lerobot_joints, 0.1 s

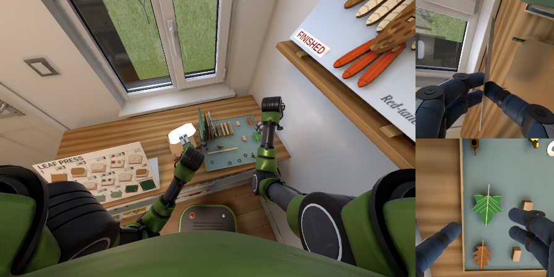R joints 7 19 101 -31 -98 -128, 581 -331 921, 2 7 -100, -35 93 6, 54, tips 0 -36 145, 12 35 147, -12 35 146. L joints -35 -12 131 -23 -97 57, 482 127 964, 85 39 -35, -25 -28 -93, 0, tips 0 7 145, 12 -7 146, -12 -7 146. Torso joints 607. Base. Head 1 59. Camera 101 0 1598, 52 1 -85, 1 -100 0
{"right_j1.pos": 7.2, "right_j2.pos": 19.2, "right_j3.pos": 101.4, "right_j4.pos": -31.1, "right_j5.pos": -97.9, "right_j6.pos": -127.7, "right_grip.pos": 43, "right_thumb_x.pos": 0.0, "right_thumb_y.pos": -36.3, "right_thumb_z.pos": 145.3, "right_index_x.pos": 11.5, "right_index_y.pos": 35.0, "right_index_z.pos": 146.6, "right_middle_x.pos": -11.5, "right_middle_y.pos": 35.1, "right_middle_z.pos": 146.4, "left_j1.pos": -35.2, "left_j2.pos": -11.8, "left_j3.pos": 130.8, "left_j4.pos": -22.6, "left_j5.pos": -97.1, "left_j6.pos": 57.5, "left_grip.pos": 0, "left_thumb_x.pos": 0.0, "left_thumb_y.pos": 6.5, "left_thumb_z.pos": 144.9, "left_index_x.pos": 11.5, "left_index_y.pos": -7.1, "left_index_z.pos": 146.0, "left_middle_x.pos": -11.5, "left_middle_y.pos": -6.8, "left_middle_z.pos": 146.1, "t1.pos": 607.0, "forward.pos": 0.0, "left.pos": 0.0, "turn_left.pos": 0.0, "pan.pos": 0.5, "tilt.pos": 58.6}

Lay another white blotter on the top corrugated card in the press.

{"right_j1.pos": 7.2, "right_j2.pos": 19.2, "right_j3.pos": 101.3, "right_j4.pos": -31.1, "right_j5.pos": -97.9, "right_j6.pos": -127.6, "right_grip.pos": 43, "right_thumb_x.pos": 0.0, "right_thumb_y.pos": -36.0, "right_thumb_z.pos": 145.3, "right_index_x.pos": 11.5, "right_index_y.pos": 35.3, "right_index_z.pos": 146.7, "right_middle_x.pos": -11.5, "right_middle_y.pos": 35.4, "right_middle_z.pos": 146.4, "left_j1.pos": -37.3, "left_j2.pos": -16.1, "left_j3.pos": 128.9, "left_j4.pos": -27.6, "left_j5.pos": -94.6, "left_j6.pos": 53.4, "left_grip.pos": 0, "left_thumb_x.pos": 0.0, "left_thumb_y.pos": -3.4, "left_thumb_z.pos": 140.5, "left_index_x.pos": 11.5, "left_index_y.pos": 0.8, "left_index_z.pos": 142.3, "left_middle_x.pos": -11.5, "left_middle_y.pos": 0.8, "left_middle_z.pos": 143.0, "t1.pos": 607.1, "forward.pos": 0.0, "left.pos": 0.0, "turn_left.pos": 0.0, "pan.pos": 0.6, "tilt.pos": 58.6}
